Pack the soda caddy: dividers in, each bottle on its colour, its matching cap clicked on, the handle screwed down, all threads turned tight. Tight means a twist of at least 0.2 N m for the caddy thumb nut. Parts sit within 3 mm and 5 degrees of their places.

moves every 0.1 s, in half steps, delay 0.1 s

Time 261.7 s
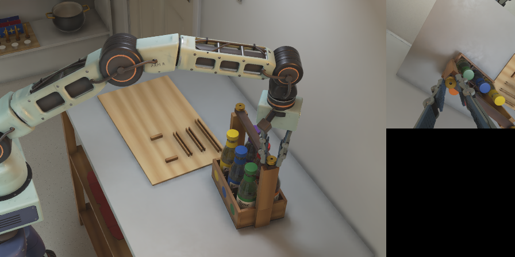C543 R557761505502600501407501537025e468687501

R500500498502606502500
R500500498502598502500
R500500498500562502500
hold
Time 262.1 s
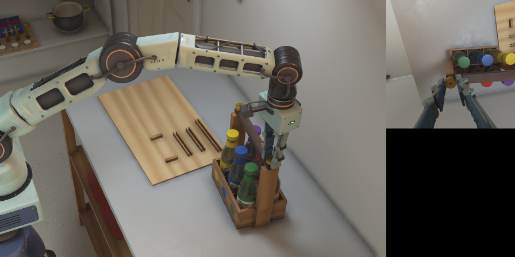C543 R557761506502600501456499590025e468688504

hold
hold
R500500498500484500510
R500500498500462500500
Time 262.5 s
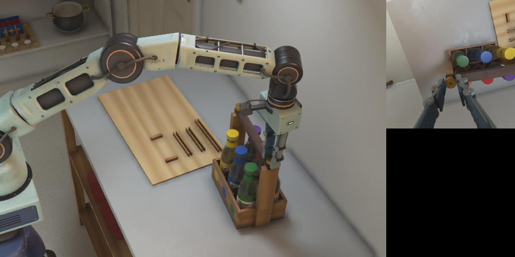C543 R557761506501600501458499591025e468688504

R500500498500434500500
R500500502500410500500
R500500502500398500500
R500500500500394500500
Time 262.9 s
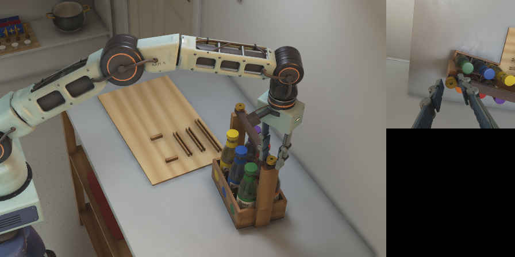C543 R557761505501600501417500556035e469688502

R500500500500394498500
R500500500500396498500
R498500502500396500500
R500502500500394500500
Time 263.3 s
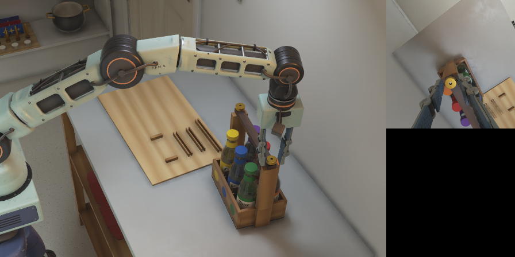C543 R557761505501600501402501480035e469687500

R500502498500394500500
R500500500500394498500
R500500502500396498500
R500500500500396498500e504500480
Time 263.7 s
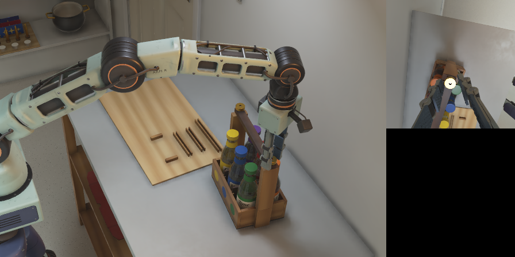C543 R557761505501600502445502416035e469687497

R500500500500396500500
R500500498500394500500
R500500500500396498500
R500500500500396498500
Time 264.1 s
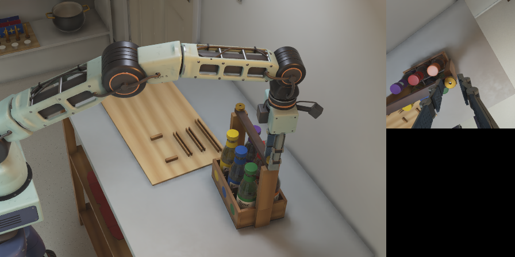C543 R557761505500600502521502402035e470688493

R500500502500394498500
R500500500498396500500
R500500500498394500500
R500500500500394498500
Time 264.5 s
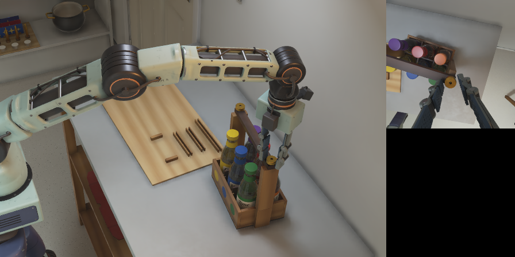C543 R557761505501600501584500445036e470688491

R500500500500396498500
R500498500500396500500
R500500502500396500500
R500502500500396498500
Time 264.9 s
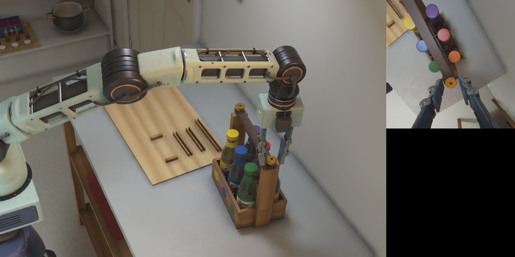C543 R557761505500600501598499521035e470689489

R500500500500396498500
R500500500500394498500
R500500500500394498500
R500500500500402500500
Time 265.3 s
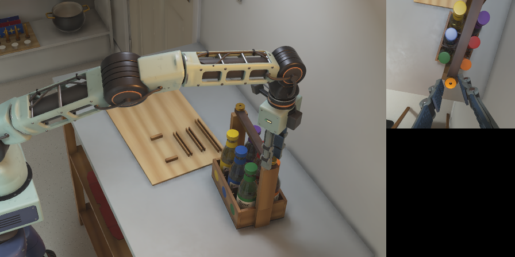C543 R557761505501600502554498584035e470689486

R500500500498438500500
hold
hold
hold
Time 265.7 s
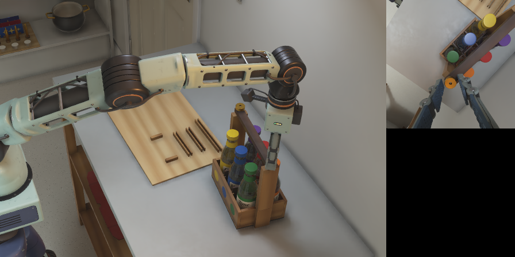C543 R557761505501600501520499598036e471690485

R500500500502516500464
R500500500502538500500
R500500500500566500500
R500500500500590502500
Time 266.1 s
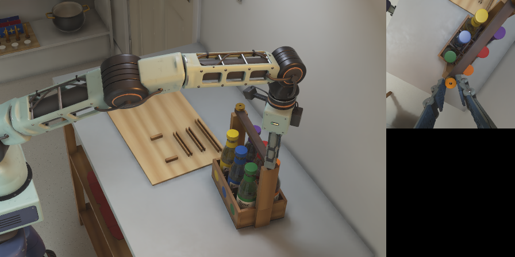C543 R557761505501600502539498592026e470689485

R500500500500602502500
R500500500500604502500
R500500500500606502500
R500500500500606502500
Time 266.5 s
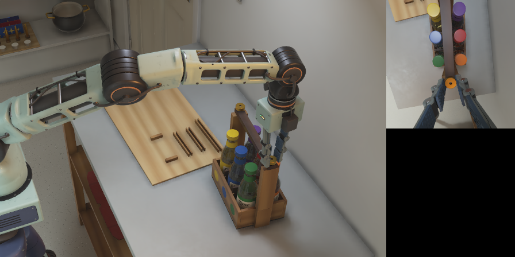C543 R557761505501600502591498541025e470689487

R500500500500606502500
R500500500500604502500e502502504
R500500498500606504500
R500500498502604504500
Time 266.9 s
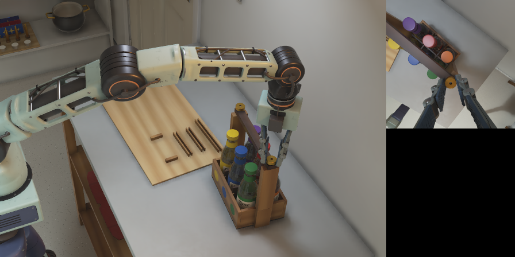C543 R557761505502600501593499463025e469687489

R500500498502604502500
R498500500500606502500
R498500500500606502500
R498500500502604502500
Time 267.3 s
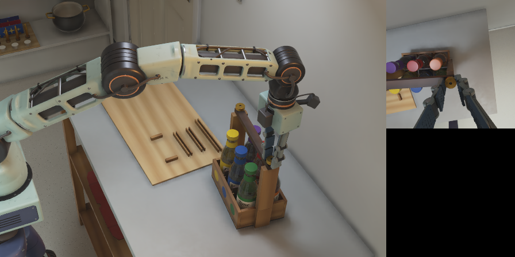C543 R557761505501600501540501408025e469687492

R498500498502604502500
R498500498502606502500
R498500500502606502500
R498500500502604502500
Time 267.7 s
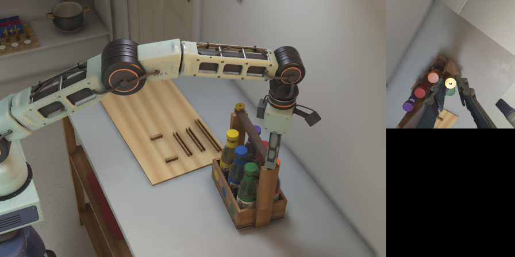C543 R557761505501600501463502407025e469687495

R498500500500606502500
R498500500500606502500
R498500500500606502500
R498500500500604502500
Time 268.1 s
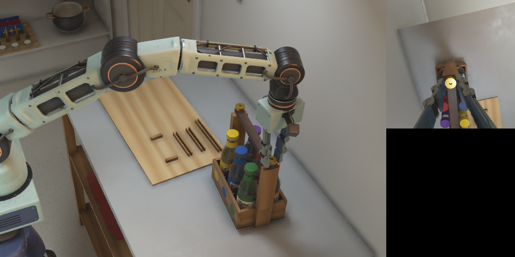C543 R557761505501600502408502461025e469687497

R500500500500604502500
R500500500500604502500
R500500500500604502500
R500500500500604502500
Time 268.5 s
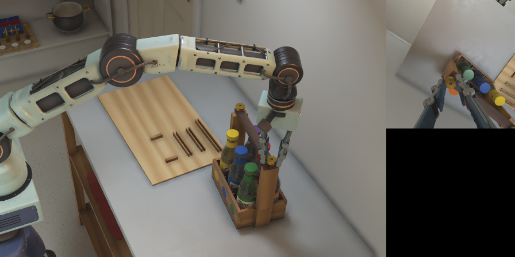C543 R557761505502600502407501537025e468687500

R500500498502606502500
R500500498502598502500
R500500498502560502500
R500500498500522502500
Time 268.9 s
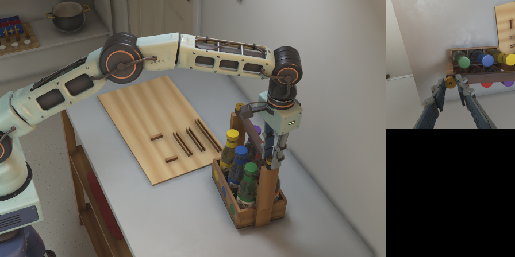C543 R557761506501600501455500589025e468688503

hold
hold
R500500498500484500510
R500500498500462500500
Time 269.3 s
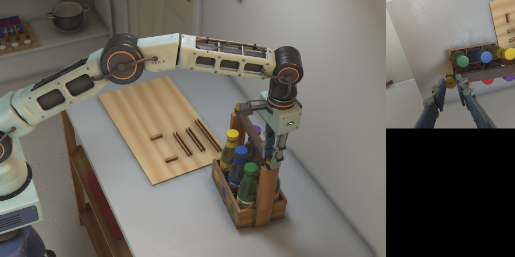C543 R557761506501600501458499591025e469688503

R500500500500432500500
R500500500500408500500
R500500502500396500500
R500500502502396498500
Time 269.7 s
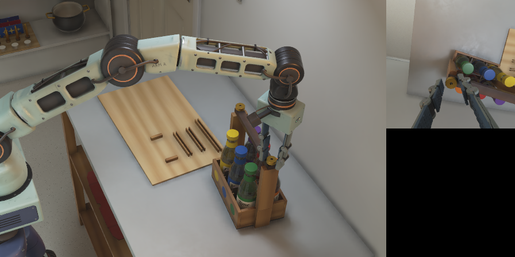C543 R557761505501600501416500555035e469688502

R500500500500396498500
R498500498500396498500
R500500502500396500500
R500500500500396500500
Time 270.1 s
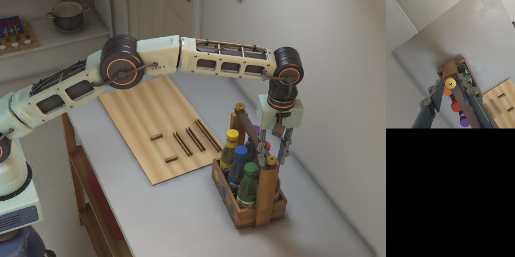C543 R557761505501600502402501480035e469687499

R500502500500394500500
R500502500500394498500
R500500500500394498500
R500498500500394498500
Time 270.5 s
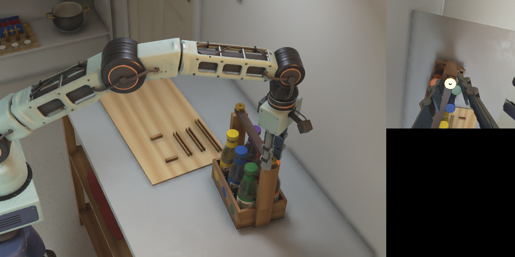C543 R557761505501600502446502416035e469687496

R500500500500396500500
R500500500500396500500
R500502502500396498500
R500500500500396498500
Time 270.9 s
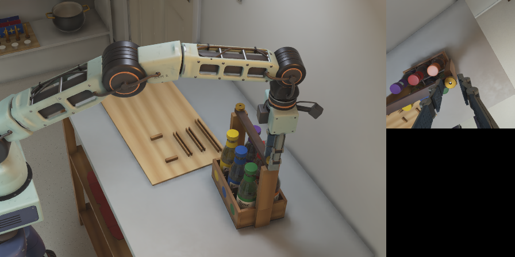C543 R557761505500600502521502402035e470688494

R500498500498394498500
R500500500498396498500
R500500500500396500500
R500500500500396500500
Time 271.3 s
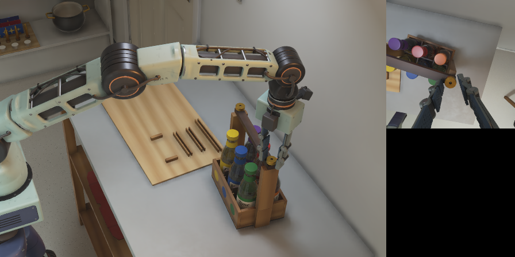C543 R557761505501600501584500446035e469687491

R500502500500394500500
R500500500500394498500
R500500502500394498500
R500498500500396498500
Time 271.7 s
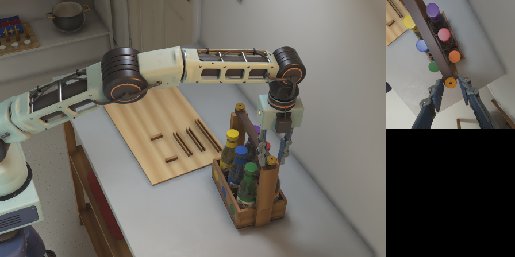C543 R557761505501600502598499522035e470689489

R500500500500396500500
R500500500500394500500e502510482
R500502500500394498500
R500500500500402498500
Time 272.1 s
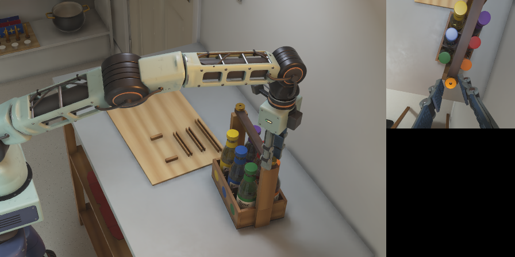C543 R557761505501600502553498585035e471690486

R500500500500440498500
R500500502500478500500
hold
hold
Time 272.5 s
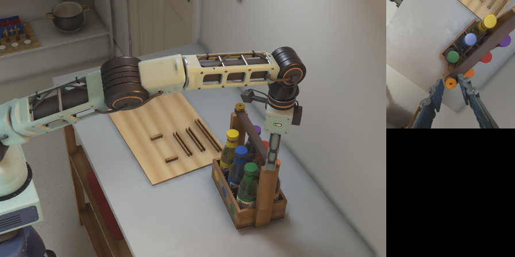C543 R557761505501600502519498598035e471690484

R500500500500518500464
R500500500500538500500
R500500500500566500500
R500500500500592502500
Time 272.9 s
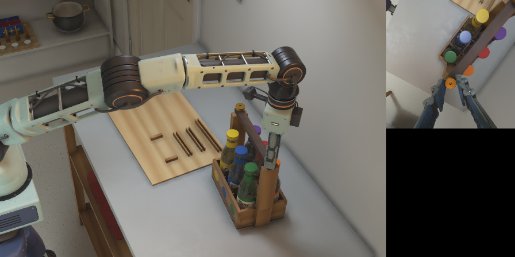C543 R557761505501600502537498593026e471690485

R500500500500604502500
R500500500500606502500
R500500498500606502500
R500500498500606502500
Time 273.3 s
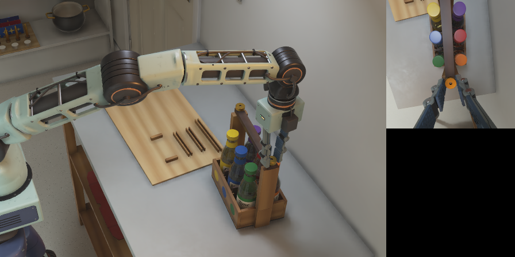C543 R557761505501600502591498541025e470689487

R500500498500606502500
R500500498500606502500
R500500498500606502500
R500500498500606504500
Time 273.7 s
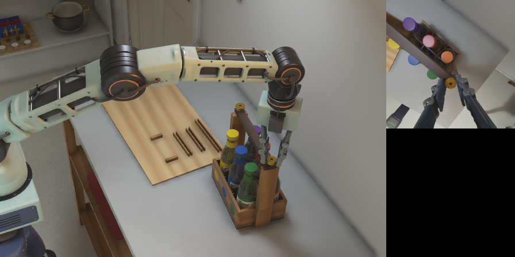C543 R557761506502600502593499463025e469687490

R498500498500604504500
R498500498502606502500
R498500498502606502500
R498500498502604502500
